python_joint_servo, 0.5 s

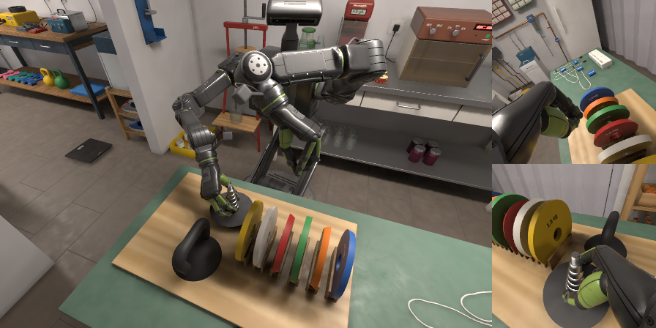R joints 73 14 -69 76 -110 51 -129, 576 111 58, -19 58 -79, 95 31 0, 33, tips 15 23 125, 24 65 126, 6 77 126, -10 40 66, -21 39 59. L joints 129 20 -121 67 -94 115 -47, 564 283 278, 23 19 -96, 19 -97 -14, 0, tips 11 -43 122, 22 -49 125, 4 -52 126, -12 -51 121, -27 -53 109. Torso joints 282. Base. Camera 941 396 637, -62 -41 -67, -54 84 -1
right.servo_j([1.274, 0.242, -1.208, 1.321, -1.923, 0.882, -2.244])
right.gripper.move(0.033)
right.move_thumb(0.015, 0.023, 0.125)
right.move_index(0.024, 0.065, 0.126)
right.move_middle(0.006, 0.077, 0.126)
right.move_ring(-0.010, 0.040, 0.066)
right.move_little(-0.021, 0.039, 0.059)
left.servo_j([2.259, 0.343, -2.111, 1.173, -1.635, 2.003, -0.827])
left.gripper.move(0.000)
left.move_thumb(0.011, -0.043, 0.122)
left.move_index(0.022, -0.049, 0.125)
left.move_middle(0.004, -0.052, 0.126)
left.move_ring(-0.012, -0.051, 0.121)
left.move_little(-0.027, -0.053, 0.109)
torso.move(0.282)
base.move(0.000, 0.000, 0.000)

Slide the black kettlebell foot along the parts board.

right.servo_j([1.273, 0.254, -1.205, 1.326, -1.915, 0.884, -2.253])
right.gripper.move(0.010)
right.move_thumb(0.019, 0.062, 0.109)
right.move_index(0.021, 0.045, 0.118)
right.move_middle(0.005, 0.056, 0.119)
right.move_ring(-0.010, 0.040, 0.062)
right.move_little(-0.020, 0.039, 0.056)
left.servo_j([2.258, 0.341, -2.111, 1.172, -1.635, 2.003, -0.827])
left.move_thumb(0.013, -0.045, 0.122)
left.move_index(0.021, -0.047, 0.124)
left.move_middle(0.004, -0.049, 0.125)
left.move_little(-0.028, -0.053, 0.109)
base.move(0.000, 0.000, 0.001)
